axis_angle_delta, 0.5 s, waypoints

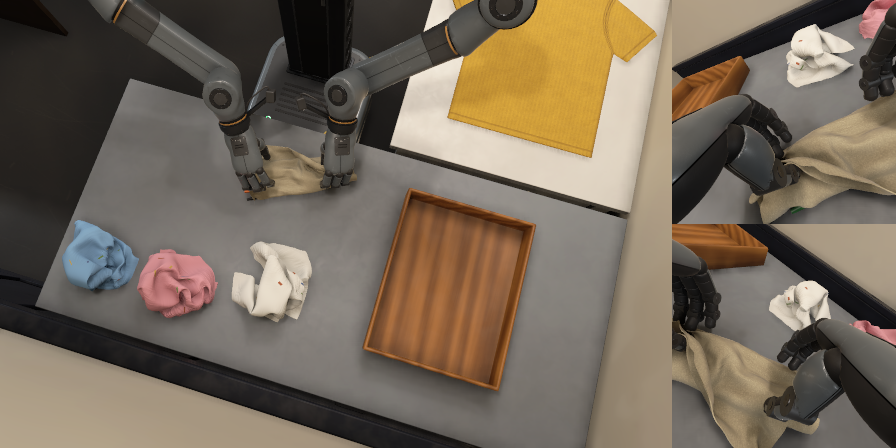R 494 85 60, -7 21 -97, 93 36 1, 48, tips 17 14 123, 26 79 125, 6 80 125, -16 80 121. L 456 217 45, 12 -19 -97, -90 -43 -3, 23, tips 17 -26 123, 26 -73 125, 6 -59 124, -14 -61 121. Base. Camera 787 349 1165, -19 -6 -98, -30 95 0

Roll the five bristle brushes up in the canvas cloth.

right position: -6.4 -1.1 -0.1; rotation: 0.01 -0.67 -0.74 15.9; gripper: 4.9; thumb: 0.0 -0.1 0.0; index: 0.0 0.0 0.0; middle: 0.0 0.0 0.0; ring: 0.0 0.1 0.0
left position: 0.0 0.0 0.0; gripper: 2.3; thumb: 0.0 0.0 0.0; index: 0.0 0.0 0.0; middle: 0.0 0.1 0.0; ring: 0.0 0.1 0.0
base: 0.0 0.0 0.0
